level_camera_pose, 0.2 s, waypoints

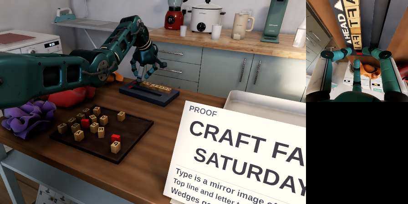R -45 346 877, -17 93 32, -92 -4 -38, 32, tips 0 -25 152, 21 12 152, -21 12 152. Base. Camera 406, 1 47 88, 100 -2 0
R489587469483593532408496462032t500500500i500500500m500500500 B500500500

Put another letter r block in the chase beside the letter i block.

R489581469t500501499m500499499
